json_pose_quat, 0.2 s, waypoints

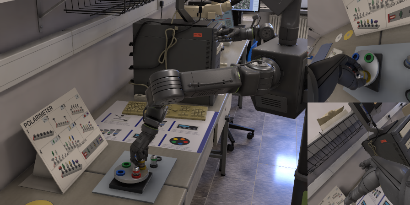R 442 -272 471, 48 86 -15, 87 -49 -6, 81, tips 13 -10 103, 18 89 104, 3 90 105, -11 90 102, -24 88 86. L 449 334 94, -8 -18 -98, -38 -90 20, 19, tips 13 -24 104, 20 -56 105, 5 -56 105, -8 -34 52, -17 -33 47. Base. Camera -402 1450 871, 54 -76 -36, -81 -58 0
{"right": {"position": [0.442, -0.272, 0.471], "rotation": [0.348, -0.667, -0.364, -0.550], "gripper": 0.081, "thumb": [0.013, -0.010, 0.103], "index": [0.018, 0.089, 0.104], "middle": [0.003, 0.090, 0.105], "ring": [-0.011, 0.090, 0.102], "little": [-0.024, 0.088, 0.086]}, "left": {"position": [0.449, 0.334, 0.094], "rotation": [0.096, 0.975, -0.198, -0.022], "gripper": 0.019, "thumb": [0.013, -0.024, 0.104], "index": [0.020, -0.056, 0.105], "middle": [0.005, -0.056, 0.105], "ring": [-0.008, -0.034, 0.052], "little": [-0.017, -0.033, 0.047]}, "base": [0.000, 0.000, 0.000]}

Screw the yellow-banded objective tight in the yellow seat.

{"right": {"rotation": [0.347, -0.667, -0.364, -0.550]}, "left": {"position": [0.449, 0.335, 0.095], "rotation": [0.084, 0.860, -0.501, -0.048], "gripper": 0.004, "thumb": [0.016, -0.052, 0.092], "index": [0.018, -0.041, 0.100], "middle": [0.005, -0.042, 0.099], "ring": [-0.008, -0.034, 0.051], "little": [-0.017, -0.033, 0.045]}}
